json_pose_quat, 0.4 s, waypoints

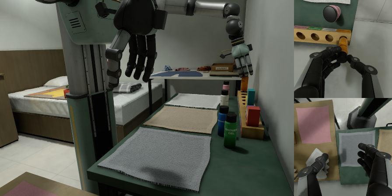R 420 -263 1071, -25 -7 -97, -26 97 0, 78, tips 0 -49 145, 23 47 147, 0 47 147, -23 47 147. L 493 500 981, 28 6 -96, -25 97 -2, 21, tips 0 18 144, 23 -13 145, 0 -21 147, -23 -13 145. Base. Camera 696 -539 1121, -61 75 -25, 78 62 -5
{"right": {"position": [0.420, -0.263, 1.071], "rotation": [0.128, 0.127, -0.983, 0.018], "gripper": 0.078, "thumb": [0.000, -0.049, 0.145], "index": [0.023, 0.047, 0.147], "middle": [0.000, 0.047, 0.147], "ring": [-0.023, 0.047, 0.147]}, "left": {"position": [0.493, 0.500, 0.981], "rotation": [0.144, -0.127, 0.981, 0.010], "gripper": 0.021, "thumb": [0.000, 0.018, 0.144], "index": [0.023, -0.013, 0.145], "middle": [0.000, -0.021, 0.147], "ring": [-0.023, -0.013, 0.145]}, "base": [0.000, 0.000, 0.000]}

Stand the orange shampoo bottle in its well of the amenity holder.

{"right": {"gripper": 0.079, "thumb": [0.000, -0.050, 0.145]}, "left": {"position": [0.492, 0.499, 0.976], "rotation": [0.149, -0.129, 0.980, 0.002], "gripper": 0.007, "thumb": [0.000, 0.012, 0.142], "middle": [0.000, -0.011, 0.143]}}
